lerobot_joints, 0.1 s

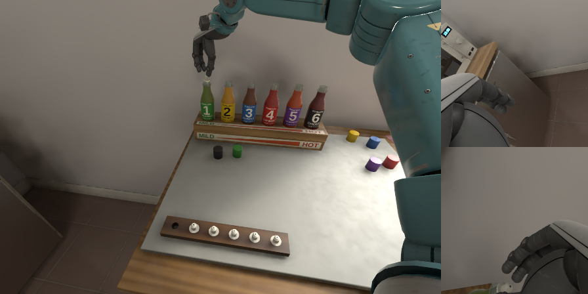R joints -37 140 50 64 109 -51 18, 709 -360 263, 10 0 -99, 99 0 10, 23, tips 15 28 124, 24 66 125, 6 66 125. L joints 126 84 -58 118 96 -105 34, 403 398 323, 0 0 -100, -100 0 0, 96, tips 15 12 123, 21 -106 124, 4 -106 125. Torso joints 183. Base. Head -36 39. Camera 194 -50 447, 63 -45 -63, -58 -81 0
{"right_j1.pos": -36.8, "right_j2.pos": 139.6, "right_j3.pos": 50.3, "right_j4.pos": 63.9, "right_j5.pos": 108.5, "right_j6.pos": -51.2, "right_j7.pos": 18.2, "right_grip.pos": 24, "right_thumb_x.pos": 15.3, "right_thumb_y.pos": 27.9, "right_thumb_z.pos": 124.3, "right_index_x.pos": 24.0, "right_index_y.pos": 65.7, "right_index_z.pos": 125.5, "right_middle_x.pos": 5.9, "right_middle_y.pos": 65.9, "right_middle_z.pos": 125.5, "left_j1.pos": 125.9, "left_j2.pos": 84.3, "left_j3.pos": -58.5, "left_j4.pos": 117.6, "left_j5.pos": 96.4, "left_j6.pos": -105.0, "left_j7.pos": 33.8, "left_grip.pos": 100, "left_thumb_x.pos": 15.2, "left_thumb_y.pos": 12.0, "left_thumb_z.pos": 123.1, "left_index_x.pos": 21.2, "left_index_y.pos": -105.7, "left_index_z.pos": 124.2, "left_middle_x.pos": 4.1, "left_middle_y.pos": -106.2, "left_middle_z.pos": 125.3, "t1.pos": 183.2, "forward.pos": 0.0, "left.pos": 0.0, "turn_left.pos": 0.0, "pan.pos": -35.5, "tilt.pos": 38.7}

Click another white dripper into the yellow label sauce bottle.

{"right_j1.pos": -32.2, "right_j2.pos": 133.0, "right_j3.pos": 49.6, "right_j4.pos": 79.6, "right_j5.pos": 106.1, "right_j6.pos": -48.6, "right_j7.pos": 18.7, "right_grip.pos": 24, "right_thumb_x.pos": 15.5, "right_thumb_y.pos": 27.9, "right_thumb_z.pos": 124.3, "right_index_x.pos": 23.9, "right_index_y.pos": 65.4, "right_index_z.pos": 125.5, "right_middle_x.pos": 5.9, "right_middle_y.pos": 66.0, "right_middle_z.pos": 125.4, "left_j1.pos": 125.8, "left_j2.pos": 84.3, "left_j3.pos": -58.5, "left_j4.pos": 117.6, "left_j5.pos": 96.3, "left_j6.pos": -104.9, "left_j7.pos": 33.8, "left_grip.pos": 100, "left_thumb_x.pos": 15.2, "left_thumb_y.pos": 12.0, "left_thumb_z.pos": 123.1, "left_index_x.pos": 21.2, "left_index_y.pos": -105.7, "left_index_z.pos": 124.2, "left_middle_x.pos": 4.1, "left_middle_y.pos": -106.2, "left_middle_z.pos": 125.3, "t1.pos": 183.2, "forward.pos": -0.2, "left.pos": 0.1, "turn_left.pos": 0.0, "pan.pos": -35.5, "tilt.pos": 38.7}
